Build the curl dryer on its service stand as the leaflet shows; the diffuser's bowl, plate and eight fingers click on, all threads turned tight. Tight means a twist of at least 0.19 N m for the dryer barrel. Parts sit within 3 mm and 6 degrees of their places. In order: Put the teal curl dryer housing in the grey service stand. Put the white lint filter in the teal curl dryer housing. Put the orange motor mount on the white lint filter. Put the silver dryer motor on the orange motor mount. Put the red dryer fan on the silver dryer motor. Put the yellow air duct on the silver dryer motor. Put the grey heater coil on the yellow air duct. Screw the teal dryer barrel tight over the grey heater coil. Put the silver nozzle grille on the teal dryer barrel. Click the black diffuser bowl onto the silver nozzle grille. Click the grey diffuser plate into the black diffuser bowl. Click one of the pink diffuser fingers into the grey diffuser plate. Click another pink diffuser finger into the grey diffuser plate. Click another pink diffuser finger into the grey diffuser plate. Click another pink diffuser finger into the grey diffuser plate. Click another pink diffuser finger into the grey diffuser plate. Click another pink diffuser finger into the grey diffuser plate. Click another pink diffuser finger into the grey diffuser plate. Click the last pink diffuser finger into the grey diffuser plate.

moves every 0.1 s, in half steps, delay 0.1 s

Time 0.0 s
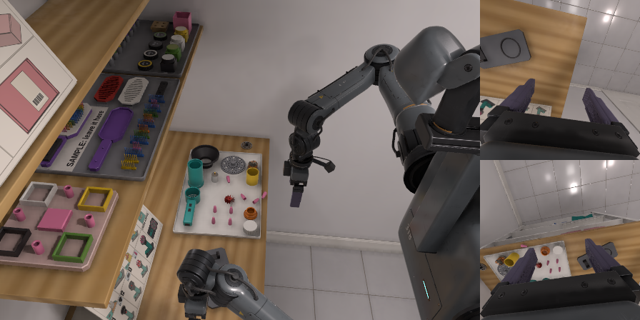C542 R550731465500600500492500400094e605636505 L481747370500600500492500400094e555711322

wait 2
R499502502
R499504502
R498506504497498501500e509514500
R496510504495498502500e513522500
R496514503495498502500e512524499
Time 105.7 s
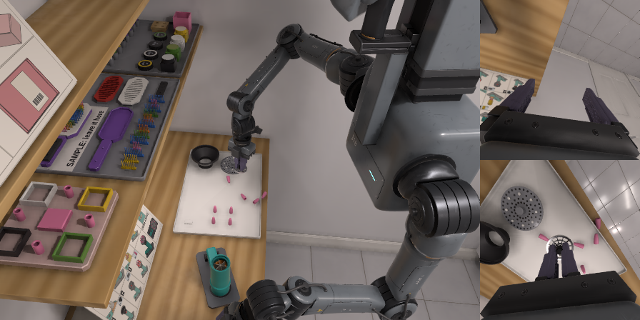C542 R508767530499600502583501445012e550654574 L493746349454588488513494401094e602728375

R484468389501490498500
R484468389501492498500e423504444
R486470390500492500500e420496433
R486468390500492500500e424496428
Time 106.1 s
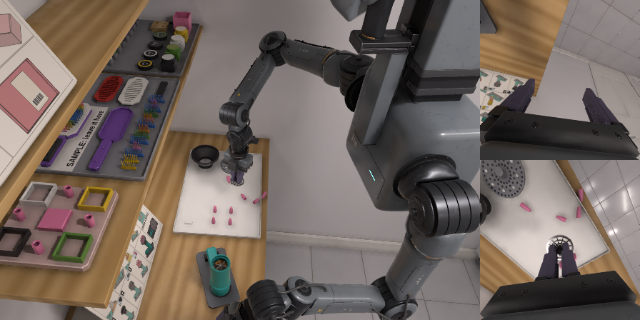C542 R505760505500600503587502451012e535656563 L493746349454588488513494401094e602728375

R486468390501492498500e428498421
R484468389501490498500e430496411
R484470389501490498500e432480403
R486470390500492500500e437462394
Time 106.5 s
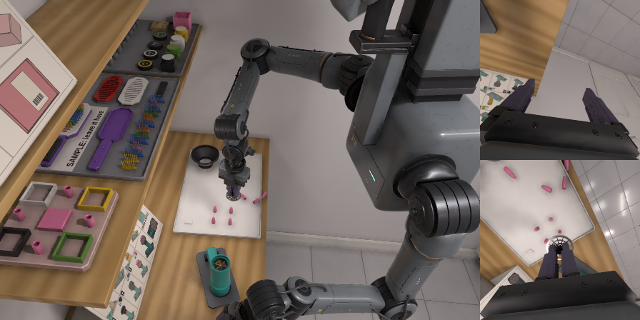C542 R502753480500600503590501457012e518655546 L493746349453588488513494401094e602728374

R484468389502492501500e446460390
R484468389502492501500e455460384
R484474389500492500500e468472390
R484482389501492498500e479492394
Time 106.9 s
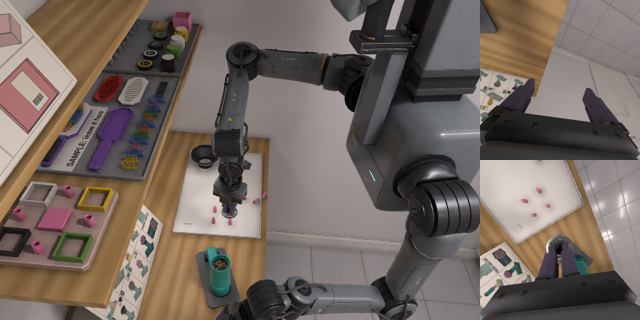C542 R498746456500600505593502463012e506646521 L493746349454588488513494401094e602728374

R487494388501492498500e485506387
R486506386500492500500e495508386
R487516393499494502500e502496385
R488526404499494502500e511498394
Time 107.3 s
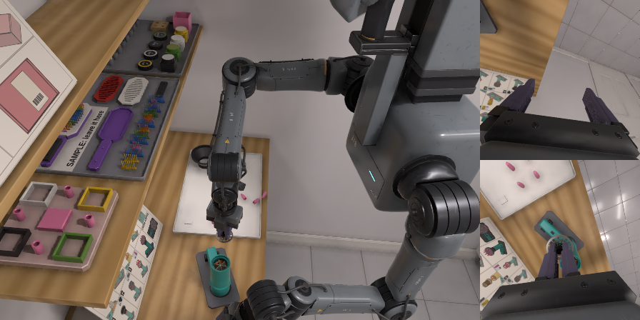C542 R495746431500600505595501468012e503646496 L493746349453588488513494401094e602728374

R489526428
R492520453500498500500
R496512476
R498504490
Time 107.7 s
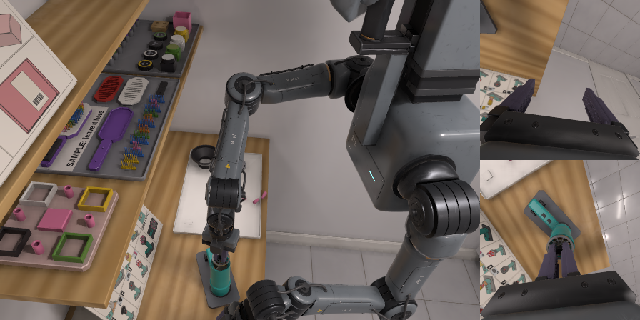C542 R493751417500600506595502470012e505648477 L493746349454588488513494401094e602728374

hold
hold
hold
hold
R500508500
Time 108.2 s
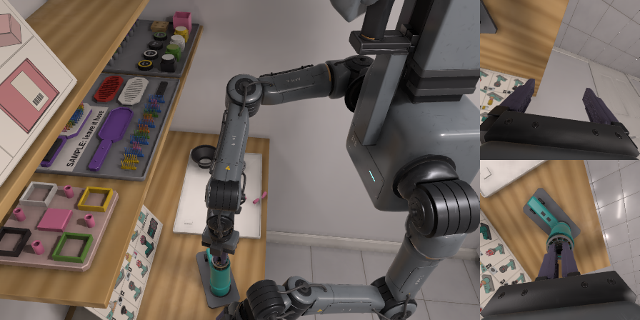C542 R493751416500600505595502470012e506648476 L493746349453588488513494401094e602728375

R498518499
R499522497
R500522500
hold
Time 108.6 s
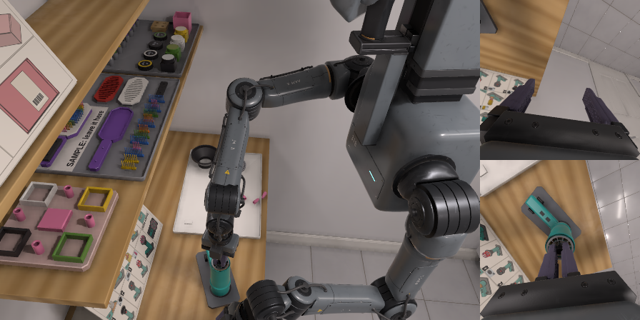C542 R493755416500600505595502470012e506650475 L493746349454588488513494401094e602728375

hold
R500500500
hold
hold
hold
R500500500500500500513
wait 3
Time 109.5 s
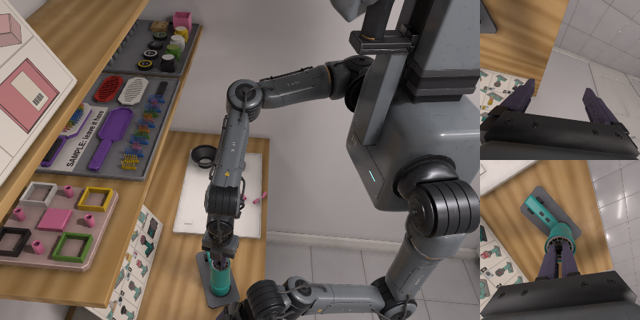C542 R493756416500600505595502470012e506651475 L493746349454588488513494401094e602728375

hold
hold
R500492500
R500480500
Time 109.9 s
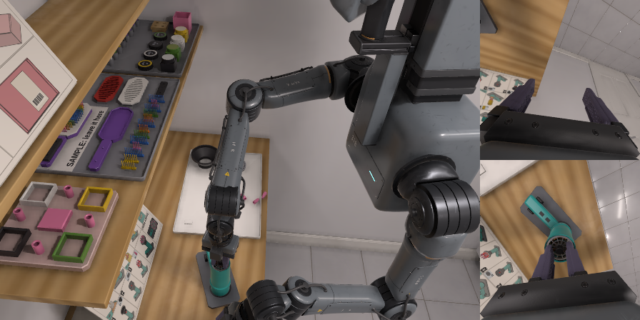C542 R493756416500600505595502470025e506651475 L493746349454588488513494401094e602728375

R495474515
R489472544
R483482574
R478500597498498499500e487482589
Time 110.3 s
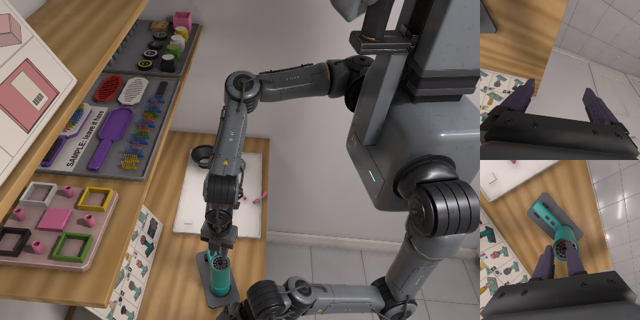C542 R491750423500600505595502470025e505648480 L493746349453588489513494401094e602728375

R476514606
R475516608498498499500
R478518607
R477516609500498500500e507492584
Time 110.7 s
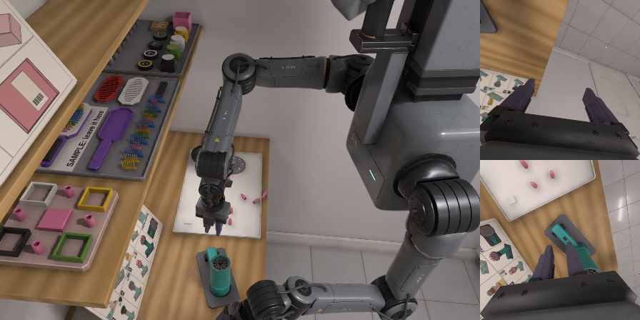C542 R486753446500600504596501472025e503646501 L493746349453588489513494401094e602727375

R477516609500496500500
R475516608
R476516611498498499500
R475516608
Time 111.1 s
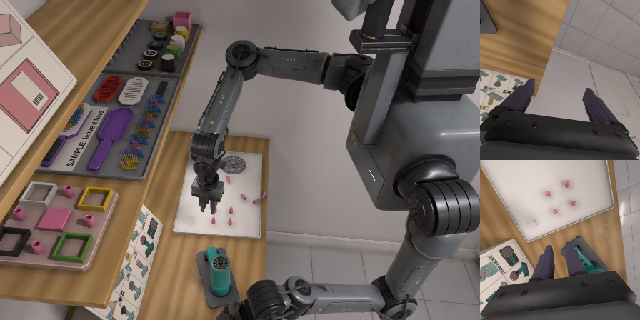C542 R481757470500600504596501474025e506645520 L493746349453588489513494401094e602728375

R475516608500498500500e530510573
R476516606499498502500
R477516609499498502500
R476518611500498500500
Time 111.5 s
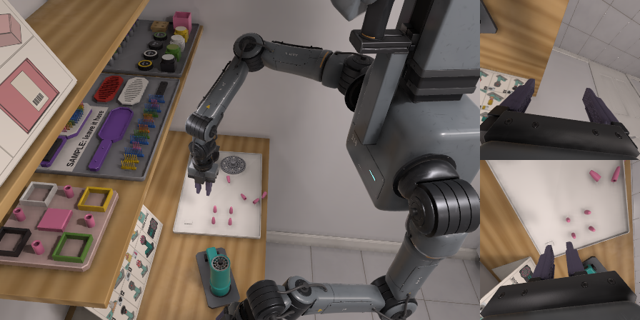C542 R475760494500600503597501475025e512646537 L493746349453588489513494401094e602728375

R476516606498498499500
R476516606e529514541
R475516608500498500500e529518537
R477516609500498500500e521512526
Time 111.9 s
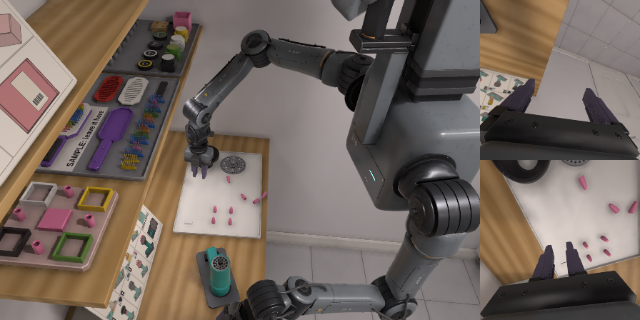C542 R470764518500600502597500476025e519648547 L493746349453588489513494401094e602728375

R475516608499498502500e515508519
R473514607499498502500e517518515
R477518609
R477520609500498500500
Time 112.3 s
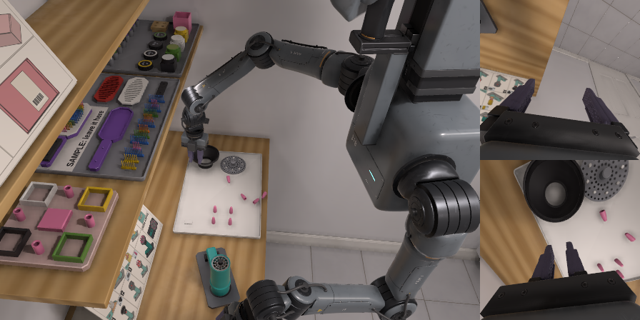C542 R464767543500600501598500478025e522652552 L493746349453588488513494401094e602728375

R475520599
R480526589500498500500
R487530565
R491528536499500502500
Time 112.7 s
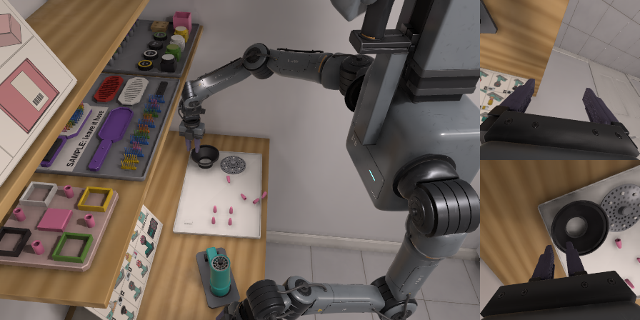C542 R459773564501600500598499480025e521660547 L493746349453588488513494401094e602728375

R495518515
R497508505
hold
hold
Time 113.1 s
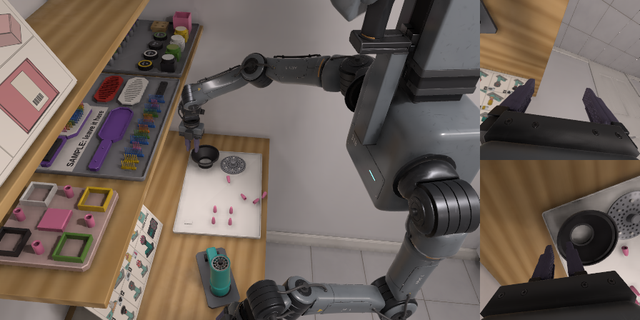C542 R458776567500600500598500480025e519666543 L493746349454588488513494401094e602728375

hold
hold
R500510500
R500520500
R500526500
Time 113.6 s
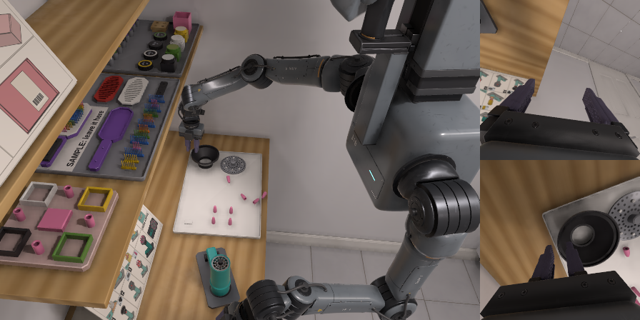C542 R459777567500600500598500479025e519667542 L493746349453588489513494401094e602728375

R500522500
R500512500
R500504500
hold
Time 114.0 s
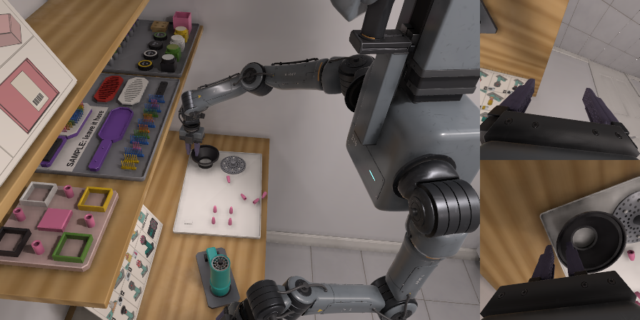C542 R459781567500600500598500480025e519672539 L493746349454588488513494401094e602728375

hold
R500500500501500498474
hold
R498500499
hold
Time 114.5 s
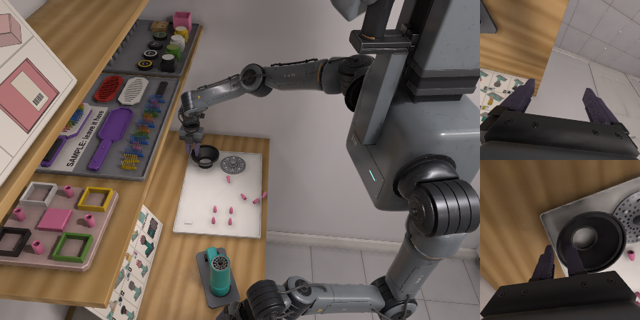C542 R459781567501600500598499480025e518672538 L493746349453588488513494401094e602728375

hold
hold
R501494498
R502482496
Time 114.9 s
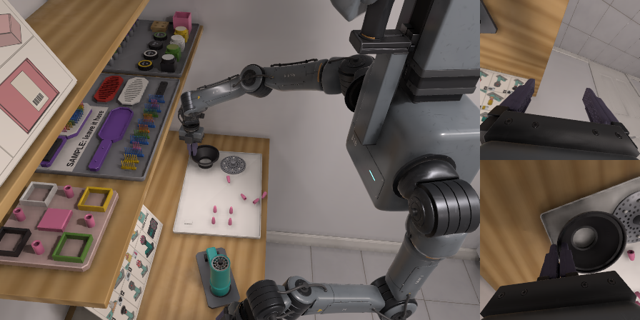C542 R458781567501600500598499480009e518672537 L493746349453588488513494401094e602728375

R508466484e514458547
R518452460e529444568
R526442435500498500500
R531442415
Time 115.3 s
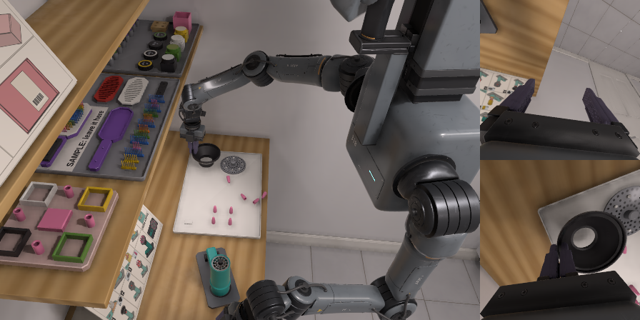C542 R461775562500600501598500479008e522664547 L493746349454588489513494401094e602728375

R537448404498498499500
R539450403
R539450403
R536452402e504474506
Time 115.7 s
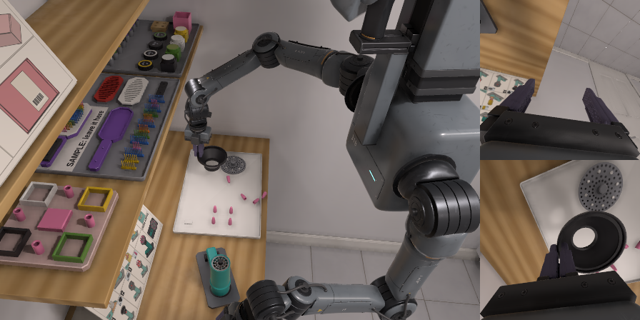C542 R468762543499600501598501481008e529654559 L493746349454588489513494401094e602728375

R534456401499498497500
R531458397
R530460396e477480479
R526460394498498499500
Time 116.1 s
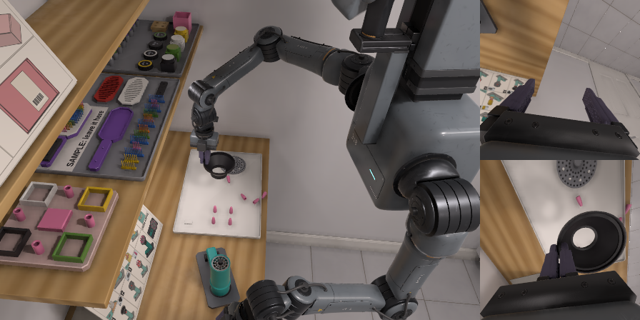C542 R475752521500600501598500482008e529650559 L493746349454588489513494401094e602727375

R523462395
R520466394
R516468392500498500500
R514470391e450480435
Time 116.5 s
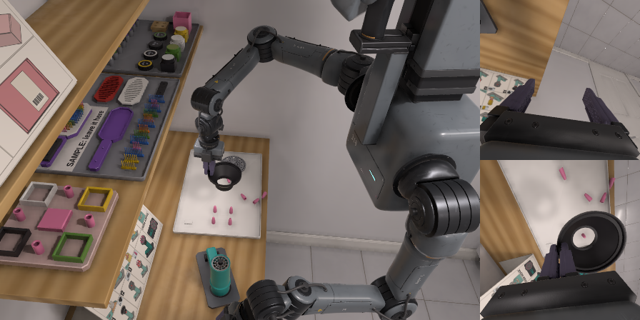C542 R481743497500600500598500483008e522647551 L493746349454588488513494401094e602728375

R512474387e448462420
R507478387e452466413
R503480387498498499500e458468405
R502484389e464470402
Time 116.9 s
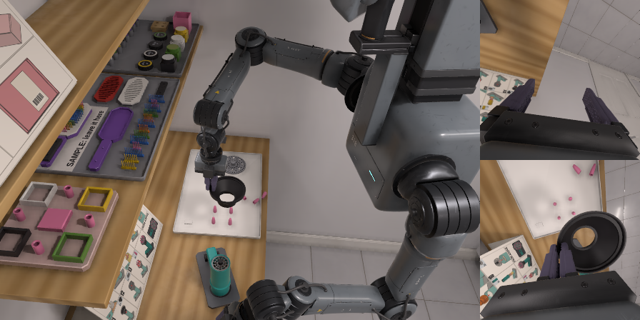C542 R483737473499600500599501483008e511641534 L493746349453588488513494401094e602728374

R497486389500498500500
R495490386
R491494384500498500500
R488498385e491496384
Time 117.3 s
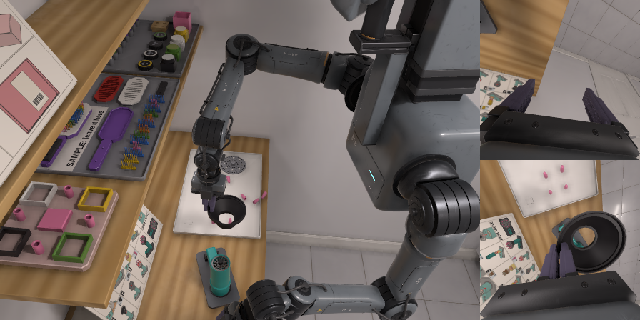C542 R483735448500600500599500485008e504637512 L493746349454588488513494401094e602728374

R488506394500498500500e499488390
R487514406e506500398
R490520430
R495520457
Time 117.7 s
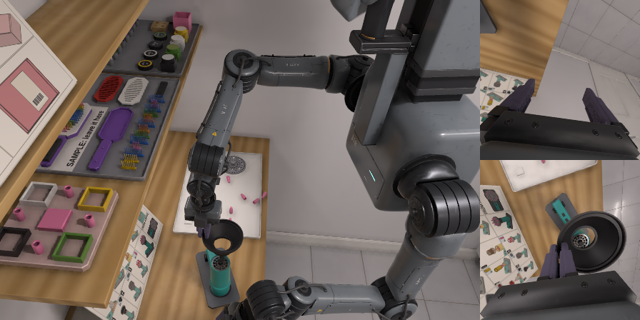C542 R480736424500600501599500486008e504637487 L493746349454588488513494401094e602728375

R496516480
R499506493
hold
hold
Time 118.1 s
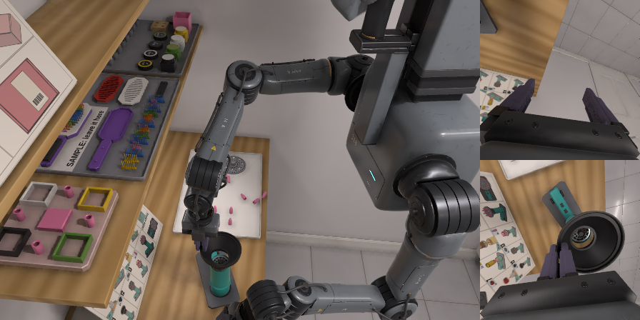C542 R480739418500600500599500486008e505640480 L493746349454588488513494401094e602728375

R499500502
hold
hold
R500508500500500496500
R500516500502500492500
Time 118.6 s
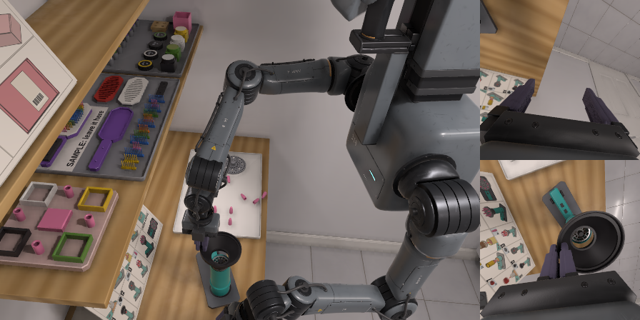C542 R480739418500600500599500486008e505640480 L493746349453588488513494401094e602728375

R500524500
R500530500
R502530501
R499522502
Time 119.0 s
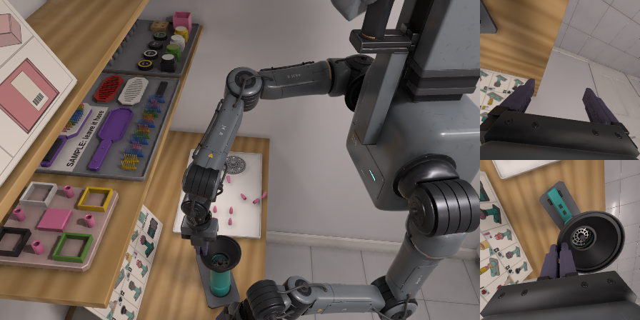C542 R480745418503600501599497486008e505644478 L493746349454588488513494401094e602728375

R497510501
R500504500
hold
hold
R500500500500500500525
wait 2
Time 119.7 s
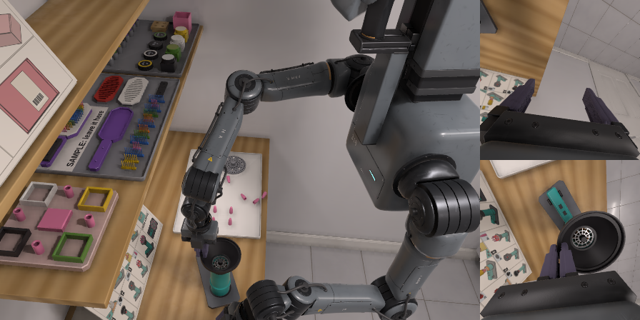C542 R480747418504600501599496486008e505646478 L493746349453588488513494401094e602728375

hold
hold
hold
R500494500
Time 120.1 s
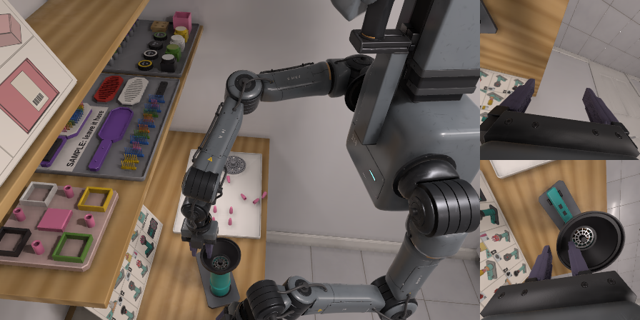C542 R480747418504600501599497486033e505646478 L493746349454588488513494401094e602728375

R500484500
R510474498499500502500
R526470497
R543480495501502503500
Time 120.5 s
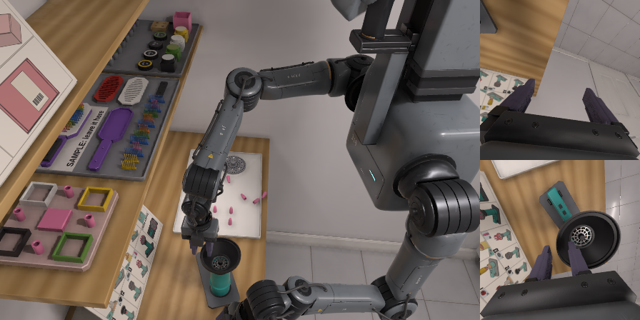C542 R480744418503600501599497486033e505644479 L493746349453588488513494401094e602728375

R555496492500504504500e496494512
R552516490e498504504
R532536494499502502500 Le500502500
R515548496
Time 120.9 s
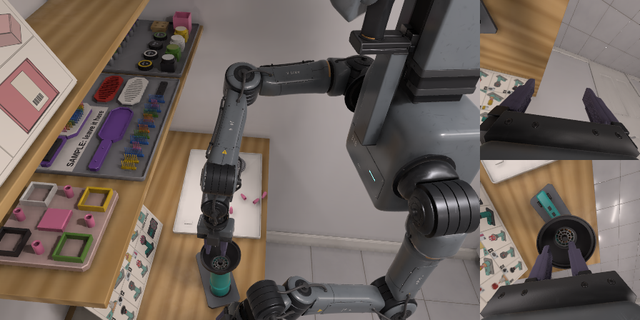C542 R491743417500600500599500484033e504643481 L493746349454588489513494401094e602729375

R504550500
R502544501
R500528500
R500520500
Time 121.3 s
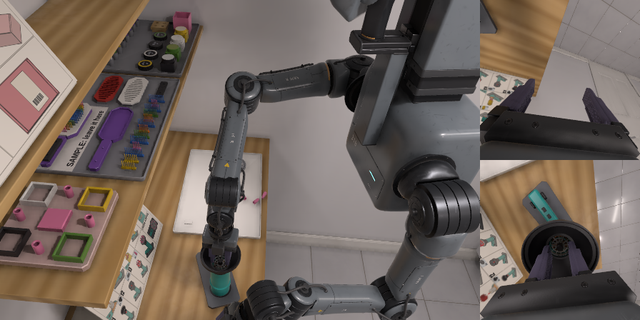C542 R493753416500600500599500484033e505649479 L493746349454588488513494401094e602728375

R501516503
R501520503
R503526504
R503528504
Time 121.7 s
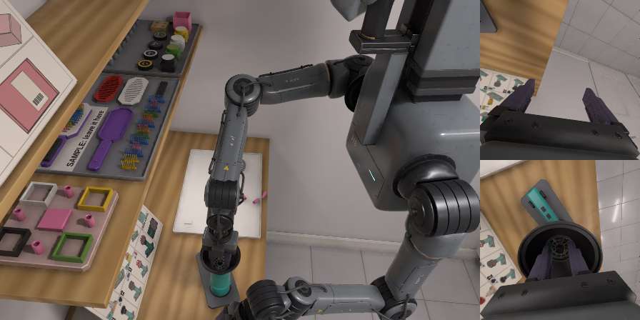C542 R493755416500600500599500484033e505650479 L493746349453588488513494401094e602728375

hold
R503522504
R501512503
R501504503
R500494500
